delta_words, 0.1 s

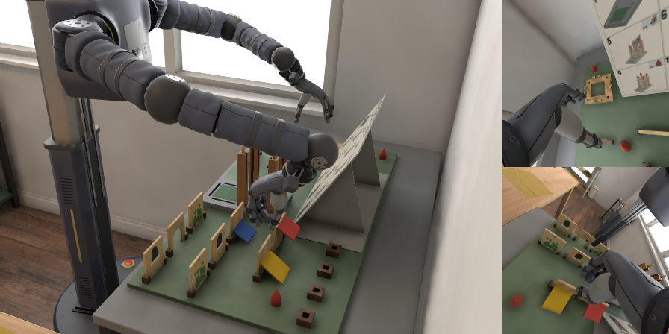R 42 641 915, 0 100 1, -90 0 44, 16, tips 15 32 124, 21 62 125, 4 62 125, -13 63 122, -28 65 109. L 211 650 1518, 0 100 -1, -100 0 -9, 88, tips 15 5 125, 21 -97 127, 4 -99 125, -12 -100 122, -28 -100 105. Base. Camera 784, 1 48 88, 100 -2 0

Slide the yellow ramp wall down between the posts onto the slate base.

R left 3 down 16 near 17 ccw 7 open 1t500500500i500500500m500500500r500500500l500500500 L right 0 open 1t500500500i500496498m500499500r500499500l500499500 B500500500
